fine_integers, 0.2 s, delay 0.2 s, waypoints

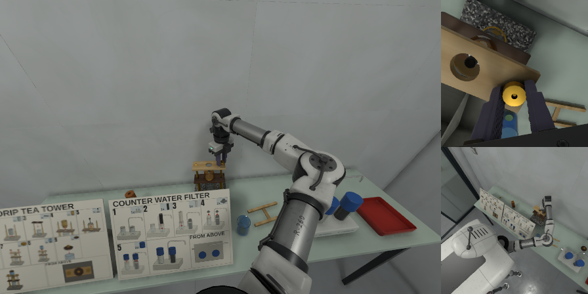R 793 11 247, 0 0 -100, 70 -71 0, 25. Base. Camera 258 3 702, 82 2 -57, 2 -100 0
79313,1123,24662,-29051,-11906,66,2477,0,0,0

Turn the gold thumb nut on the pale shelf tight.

79329,930,24671,-29824,-10053,115,3477,-39,43,0
